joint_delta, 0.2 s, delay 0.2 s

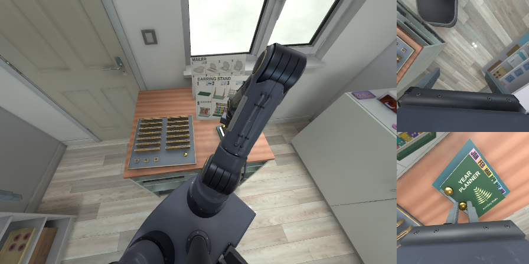R joints 70 18 9 116 -24 31 -150, 213 -513 83, -1 0 -100, -95 -30 0, 19. L joints 3 19 -9 82 -17 76 -8, 471 357 301, 0 0 -100, 0 100 0, 110. Torso joints 574. Base. Head -46 56. Camera 22 -52 756, 39 -40 -83, -72 -69 0

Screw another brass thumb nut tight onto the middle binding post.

R531502537497483508348481 B500500500 E500500
